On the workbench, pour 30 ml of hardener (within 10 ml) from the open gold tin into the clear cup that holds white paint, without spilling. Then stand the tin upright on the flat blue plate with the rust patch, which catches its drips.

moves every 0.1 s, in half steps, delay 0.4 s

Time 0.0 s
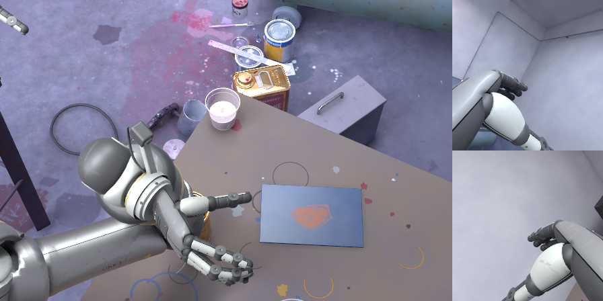C557 R504704351600508497498487401081t513490603i518589604m503590605r489590602l476588586e477780394 L432695439596516476472535411081t513510603i518411604m503411605r489410602l476412586e350747480

hold
R499494496 L499492496e510506492
R495480491502500499500e486480503 L495476491502500499500e524512477
R494464487504500499500e472466503 L493460485504500499500e525508462
R494452489e464458499 L492450490e520500453
R496446495e463452497 L496444493e517492450
R500450500500500500500e463458497 L500450500500500500500e510488454
R501456504e465464495 L503456503e501486460
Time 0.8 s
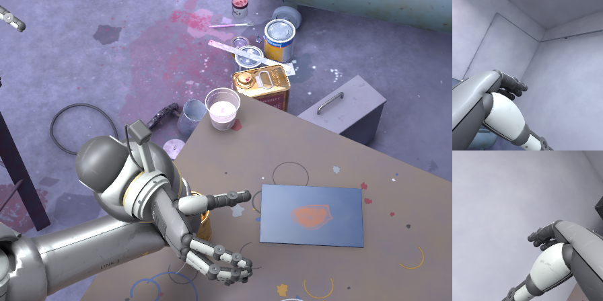C557 R504701350600508497497488401081t513490603i518589604m503590605r489590602l476588586e476778394 L431691438596516476472536411081t513510603i518411604m503411605r489410602l476412586e353748478

R501460504e463468491 L501462504e498486461
R501462502e463468491 L501464502e496484461
R503462503e462468494 L504464505e499484460
R504464507498500501500e462468494 L505466509498500501500e501486460
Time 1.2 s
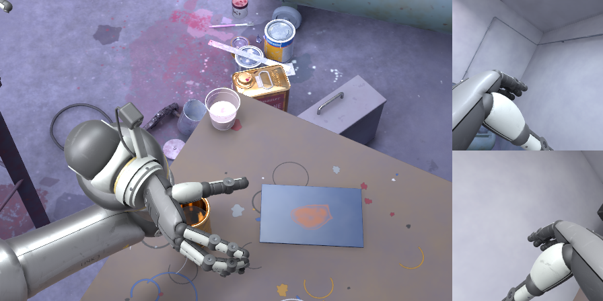C557 R503689348600507496497489401081t513490603i518589604m503590605r489590602l476588586e469767393 L430679436596516476472538412081t513510603i518411604m503411605r489410602l476412586e357746467

R505468509e461470496 L505470509e503488459
R505476509498500501500e459478497 L505480509498498501500e503496459
R505490509496500501500e467490502 L505496509496498501500e511510465
R504502507e483500506 L505504509e513514481
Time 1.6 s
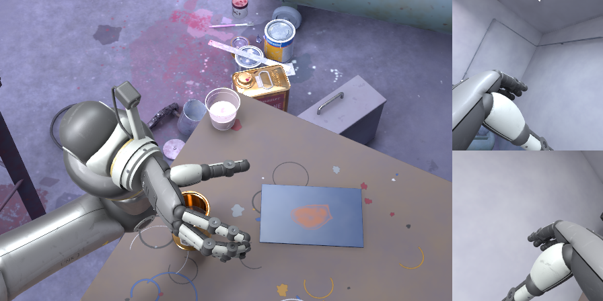C557 R503680349600507497497489401081t513490603i518589604m503590605r489590602l476588586e461759392 L431670437596516476472537412081t513510603i518411604m503411605r489410602l476412586e357742459

hold
R501498502
hold
hold
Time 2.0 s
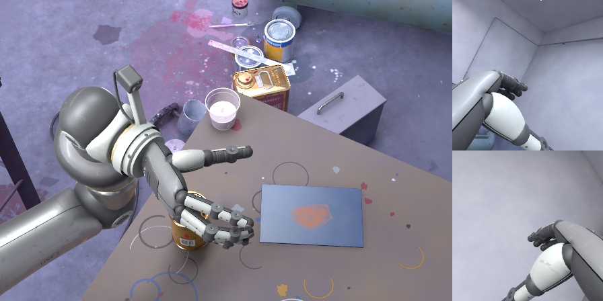C557 R504677351600508496497487401081t513490603i518589604m503590605r489590602l476588586e452755391 L431667438596516476472535411081t513510603i518411604m503411605r489410602l476412586e358742450

Rt500498500i500502499m500501500
Rt500493497i500509496m500505498r500503499l500501499
Rt500486493i500512493m500513493r500509495l499505497
Rt499483488i500518487m500514490r500513492l499511491
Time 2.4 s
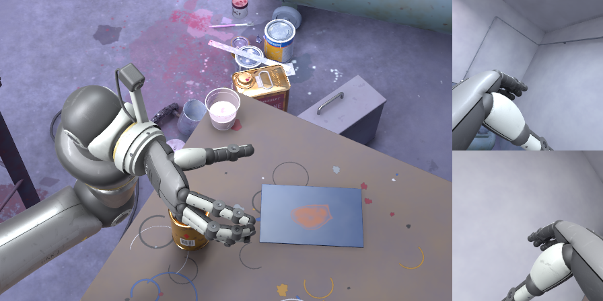C557 R504677351600508496497487401081t513490603i518589604m503590605r489590602l476588586e452755392 L432667439596516476472535411081t513510603i518411604m503411605r489410602l476412586e359742449

Rt500486489i500514489m500514489r500517488l499514488
Ri500511490m500510491l498513487
Ri500504496r500507494
Rm500502498l499505494
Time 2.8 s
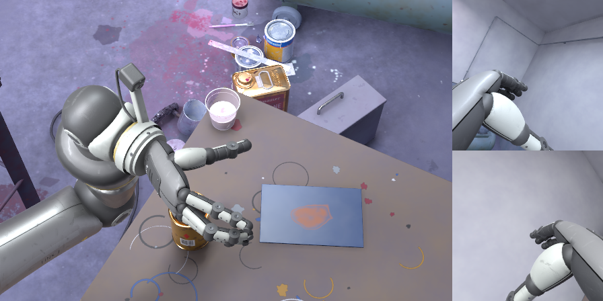C557 R504677351600508496497487401081t512479599i518598600m503598601r489596599l476590584e452755392 L432667439596516476472535411081t513510603i518411604m503411605r489410602l476412586e359742449

Ri500498502m500500501r500498501l501499501
R499504503t500504503i500495504m500496504r500495504l502495505
R496512508t500504504i500494505m500495504r500495504l501496505e503516489
R498526520501498502500i500494504m500495504r500495504e504532475
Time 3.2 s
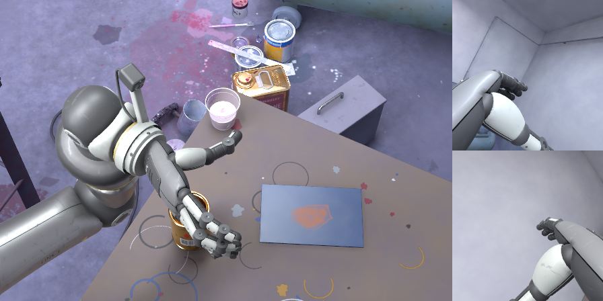C557 R504677351600508496497487401081t512469590i518610590m503610591r489610589l474604572e452755392 L432667439596516476472535411081t513510603i518411604m503411605r489410602l476412586e359742449

R502540531t500502502m500496503l500499501e493542479
R508550548500494506500t500502501e483546487
R516556566497490511500t500503501e487544481
R521560577496488514500i500498502m500499501e489538480
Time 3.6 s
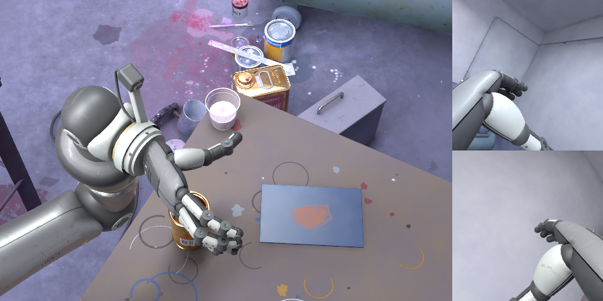C557 R504679352600508496497487401081t513472593i518605594m503607594r489606592l476601575e452756391 L432667439596516476472535411081t513510603i518411604m503411605r489410602l476412586e359742449

R524562578496484518500t500498499i500501500e492530482
R520564580496482520500t500501501i500501500e485524492
R515566577496482520500t500504503i500496502m500498501e487524487
R509572573496482520500t500499499i500499500m500500499l500501500e487526485
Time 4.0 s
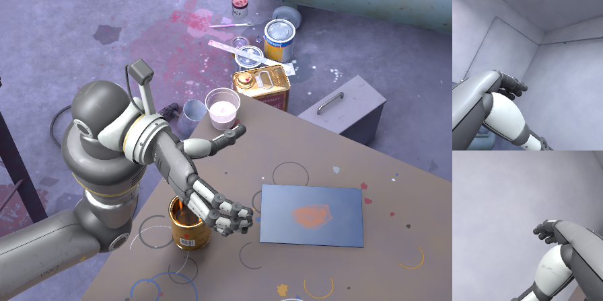C557 R506691365599514502504486401081t513475594i518602596m503603597r489603594l476599576e450766386 L432667439596516476472535411081t513510603i518411604m503411605r489410602l476412586e359742449

R503576566496482520500t500499500m500501500e473530494
R490582560496482520500t500499500i500502499e458534501
R480584553496482520500e451538499
R470588542496484520500e449542494
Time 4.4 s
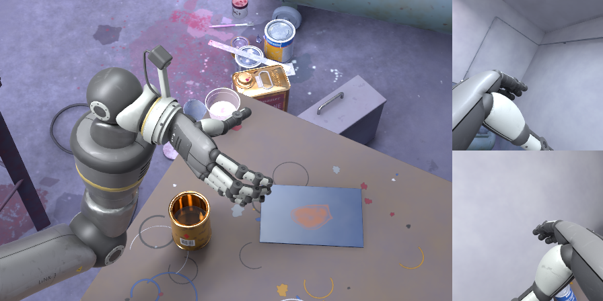C557 R510706383595529513518484403081t513477596i518600597m503602598r489603594l476600576e447773383 L432667439596516476472535411081t513510603i518411604m503411605r489410602l476412586e359742449

R462590532496484520500
R455588523496482520500
R448586515496482520500
R444586508496482520500
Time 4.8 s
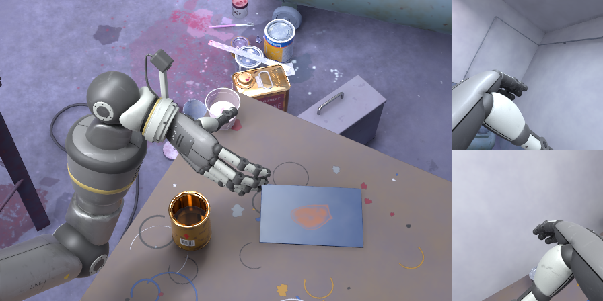C557 R507725396587543525534485407081t513476596i518602596m503603597r489603594l476599577e439780382 L432667439596516476472535411081t513510603i518411604m503411605r489410602l476412586e359742449

R442586502496482520500e446544457
R440584497496484520500e465542440
R441584492496484520500e461538439
R440582490496484520500e456534437
